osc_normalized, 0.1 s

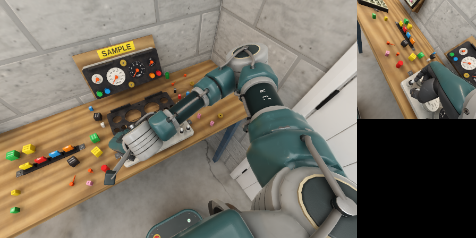R 382 40 75, 0 0 -100, 83 56 0, 11, tips 15 29 124, 15 65 125, 6 43 74, -10 41 66, -21 39 60. Base. Camera 119 -33 599, 52 -24 -82, -43 -90 0

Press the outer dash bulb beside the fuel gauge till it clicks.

[0.000, 0.000, 0.000, 0.000, 0.000, 0.000, 0.77, 0.000, 0.000, 0.000, 0.000, 0.000, 0.000, 0.000, 0.000, 0.000, 0.000, 0.000, 0.000, 0.000, 0.000, 0.000, 0.000, 0.000, 0.000]
